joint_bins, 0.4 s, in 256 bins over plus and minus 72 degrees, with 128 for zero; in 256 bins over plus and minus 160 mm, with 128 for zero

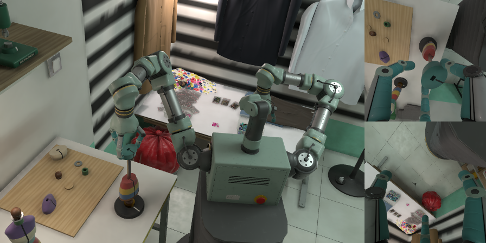R joints 116 29 -86 114 -101 117 138, 380 -95 169, 0 0 -100, 0 100 0, 142, tips 0 -82 147, 71 41 147, -71 41 147. L joints 142 22 28 114 -107 -116 -15, -34 452 308, -1 1 -100, 38 -92 -1, 64, tips 0 43 146, 28 -17 145, -38 -23 147. Torso joints 172. Base. Camera -988 294 1191, 79 -3 -62, 3 -100 8

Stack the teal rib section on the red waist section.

128 128 128 128 128 128 128 255 128 128 128 128 128 128 128 128 128 115 137 137 134 125 136 120 89 128 128 128 128 128 128 128 128 128 128 128 128 128
